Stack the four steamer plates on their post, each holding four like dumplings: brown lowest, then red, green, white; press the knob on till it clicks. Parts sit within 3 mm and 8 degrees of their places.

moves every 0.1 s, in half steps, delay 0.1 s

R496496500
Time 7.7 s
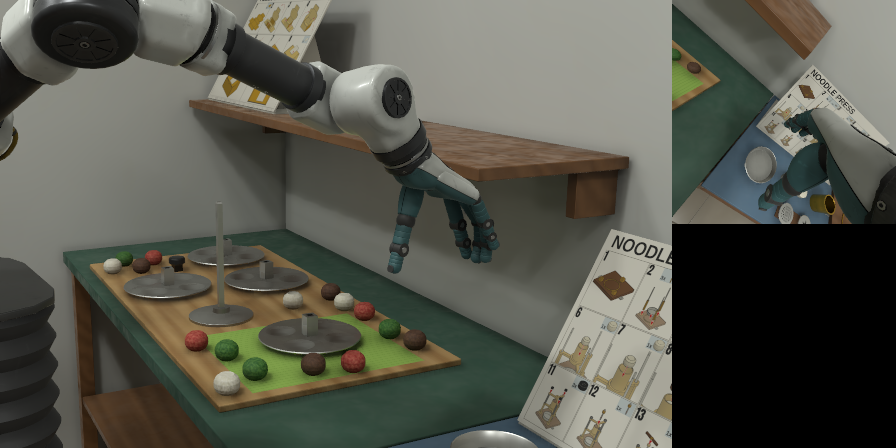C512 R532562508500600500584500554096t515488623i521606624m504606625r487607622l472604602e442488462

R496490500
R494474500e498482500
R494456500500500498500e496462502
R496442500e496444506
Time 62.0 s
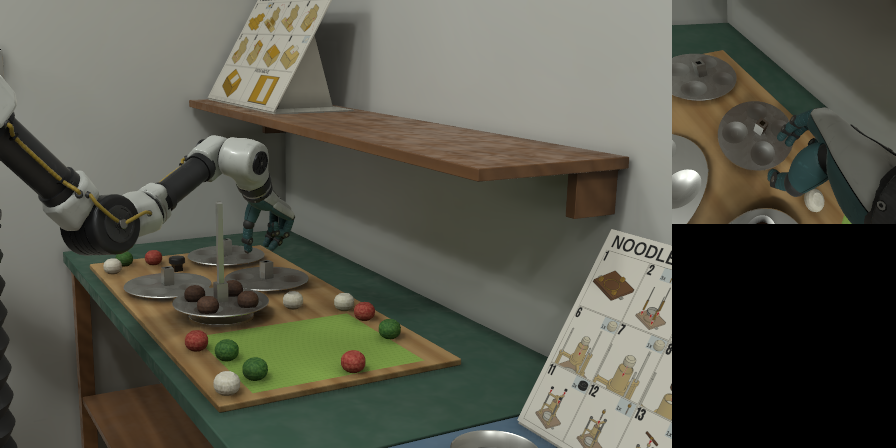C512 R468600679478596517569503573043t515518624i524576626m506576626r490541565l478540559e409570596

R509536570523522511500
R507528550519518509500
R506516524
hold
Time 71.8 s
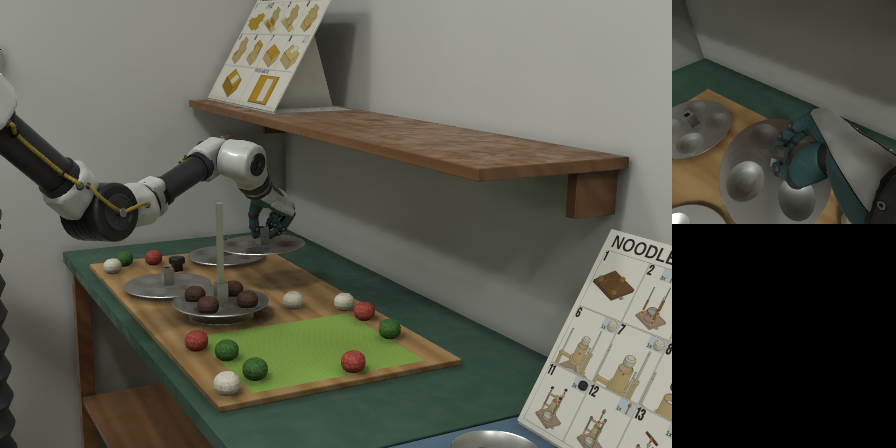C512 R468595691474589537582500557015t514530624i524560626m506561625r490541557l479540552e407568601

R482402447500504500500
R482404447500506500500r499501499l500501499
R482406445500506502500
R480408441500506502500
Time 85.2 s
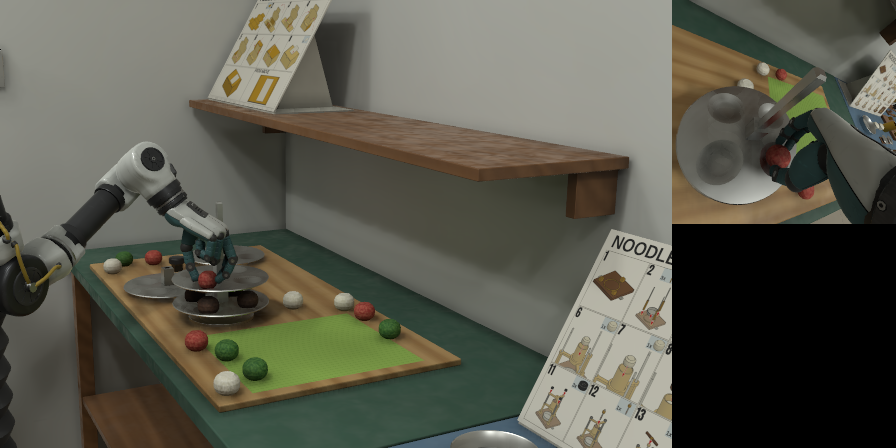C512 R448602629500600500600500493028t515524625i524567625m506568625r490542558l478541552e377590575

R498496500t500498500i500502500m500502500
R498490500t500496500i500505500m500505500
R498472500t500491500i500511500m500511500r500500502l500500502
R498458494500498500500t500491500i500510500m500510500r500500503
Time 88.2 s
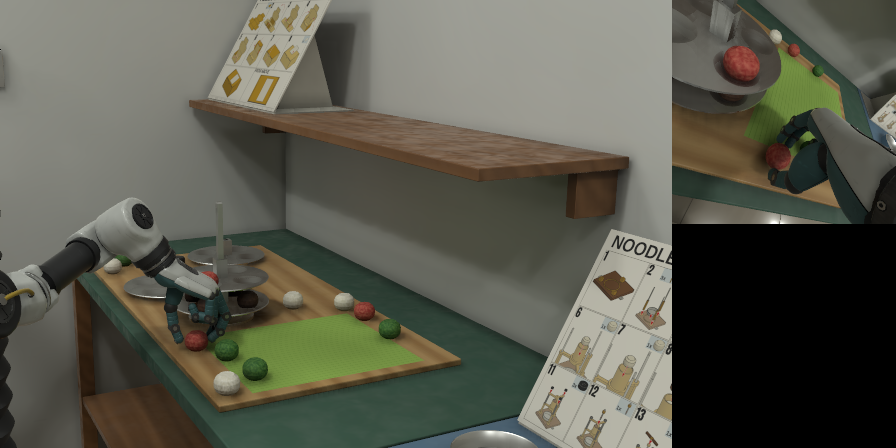C512 R446620599500600500596500528037t515520625i524572625m506572625r490540566l479539560e385583521

Rt500502500i500499500m500499500
Rt500506498i500499499m500499499r500500499l500501499
Rt501509498i499498499m500497499r500500497l501500497
Ri499497499m500497499l501500497
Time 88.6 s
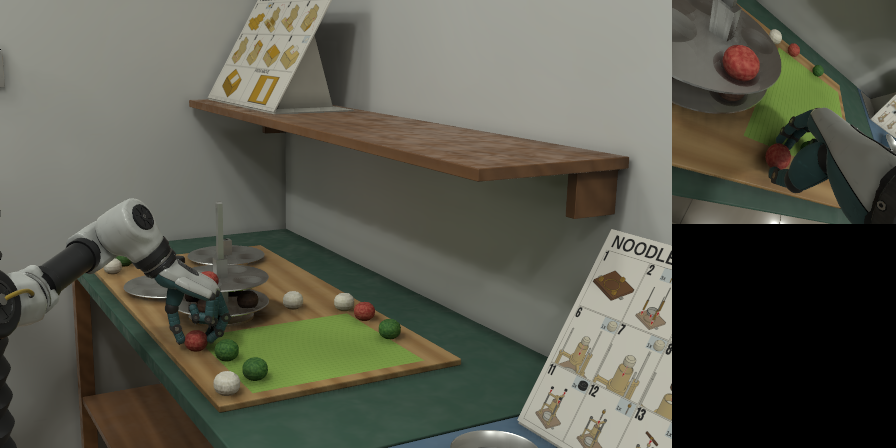C512 R446620599500600501596500528033t515523624i524570625m506570625r490540565l479539559e385583521

R498494502i499495500m500496499r500500497l501500497
R498476502r500500497l500500497
R500454504m500496499r500500497
R507432522498494500500t500507499r500500497l500501498
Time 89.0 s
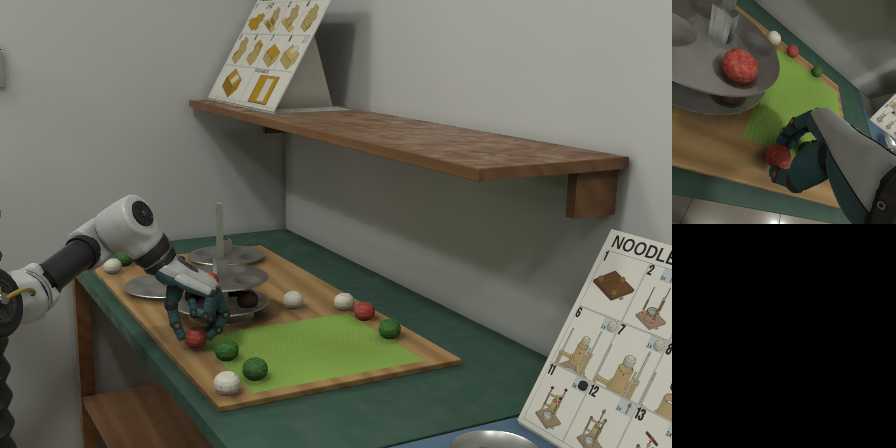C512 R446617599500600501596500528031t515524624i523569626m506569625r491540561l479539555e386583521

R517422541498486500500
R526420562498476498500
R533428574498470498500i500497499r499501499l500501499
R538440588498466500500
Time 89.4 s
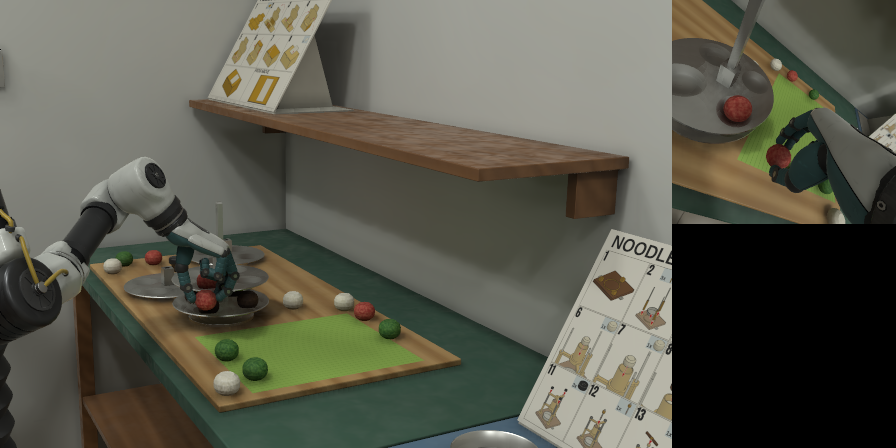C512 R450602608501600500592500539030t515524624i523569626m506569625r491540559l479540553e397582527

R540454594500466500500
R541464600502464500500r500501499
R539470598502464500500
R533476582502468502500t500507499i500496499m500496499r500501499
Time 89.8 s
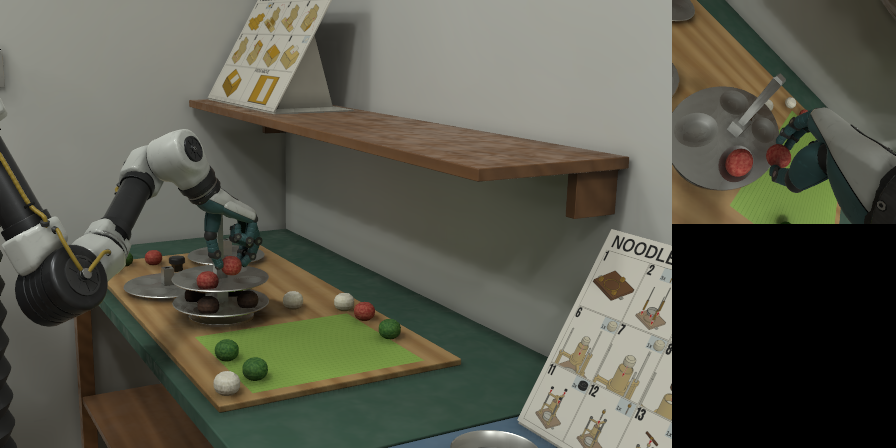C512 R460593627500600499579500561029t515524624i524568625m506569625r490541558l478541553e407583546

R524484565502476502500
R514490535502488500500
hold
hold
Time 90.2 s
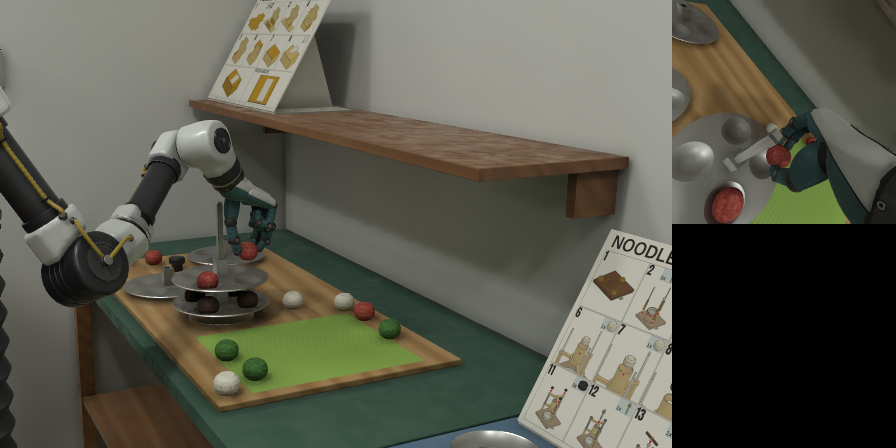C512 R465591638499600500570501572029t515524625i524568625m506568625r490542557l478541553e411581560

hold
hold
hold
R496496498
hold
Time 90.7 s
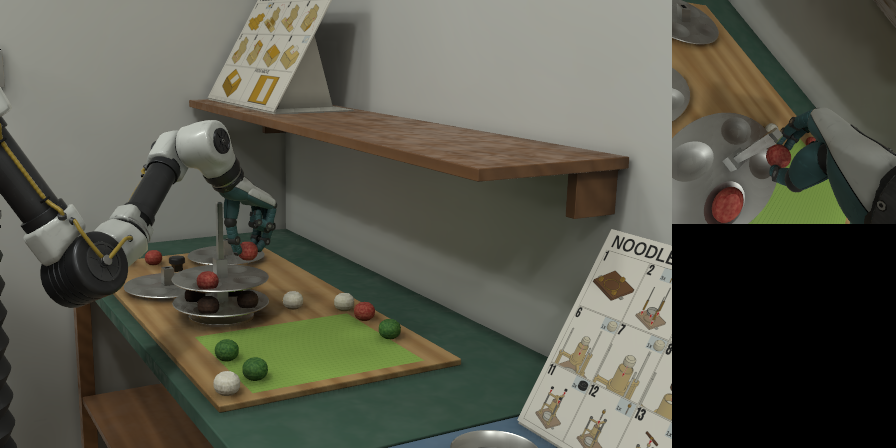C512 R465591638500600500570500572029t515525625i524568625m506568625r490542557l478541553e411581560

hold
hold
R498530500
R496560500500498498500
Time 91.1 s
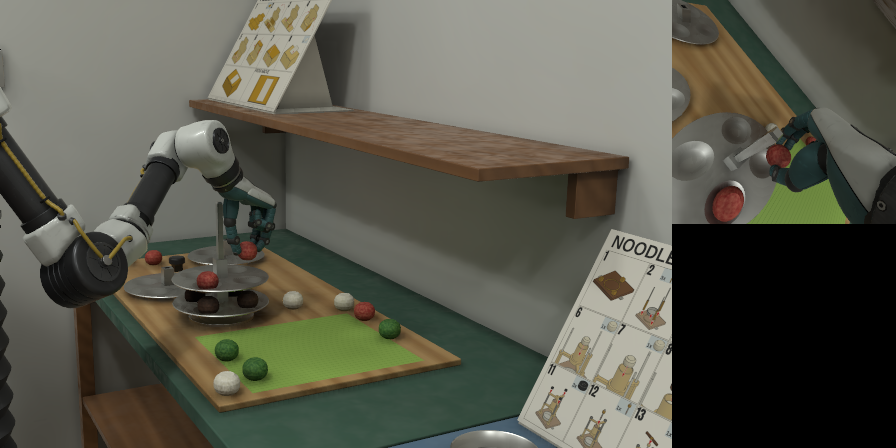C512 R464591637500600500570500572029t515525625i524568625m506568625r490542557l478541553e411581560

R496560500
R498536500
R498514500
hold
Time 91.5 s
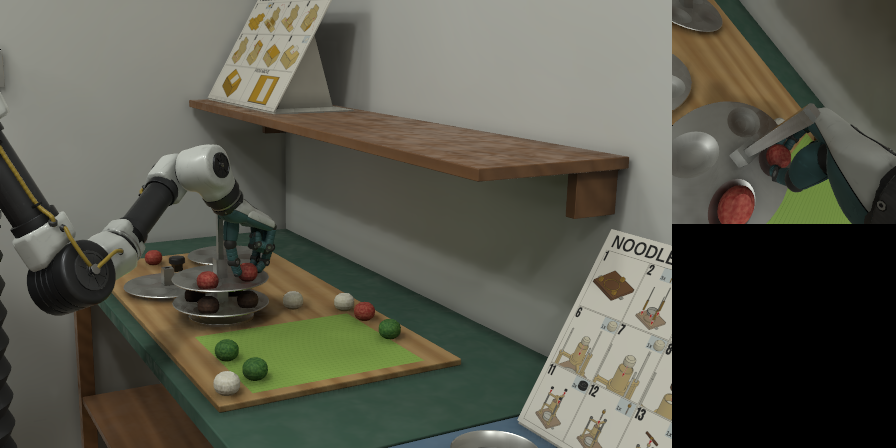C512 R464602638500600500569500572029t515525625i524568625m506568625r490542557l478541552e407583558

hold
hold
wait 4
Rt500503500i500498500m500498500
Rt500499500i500499500m500499500
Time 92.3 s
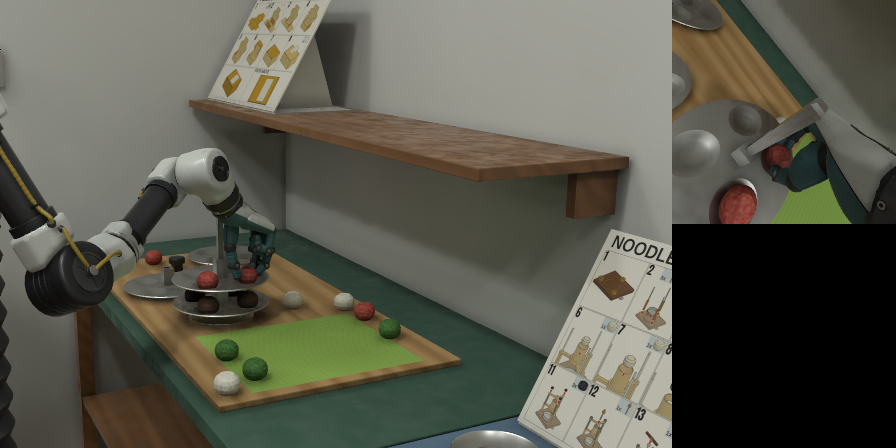C512 R464602637500600500569500572029t515525625i524568625m506568625r490542557l478541552e406584558

R498494500t500498500i500502500m500502500
R498490500t500496500i500505500m500505500
R498472500t500491500i500511500m500511500r500500502l500500502
R504456502t500491500i500510500m500510500l500499504
